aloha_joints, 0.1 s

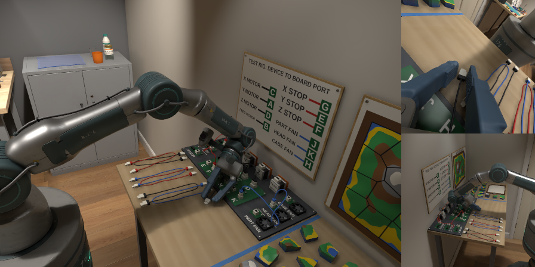R joints -26 66 63 -20 104 -30, 527 155 22, -55 -63 -55, -81 55 17, 22. Torso joints 159. Base. Camera 431 -500 628, 9 87 -49, 100 -8 5
[-0.458, 1.145, 1.107, -0.342, 1.821, -0.524, 0.24, 0.159, 0.000, 0.000, 0.000]

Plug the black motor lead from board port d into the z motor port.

[-0.456, 1.149, 1.110, -0.343, 1.814, -0.524, 0.24, 0.159, 0.000, 0.000, 0.000]
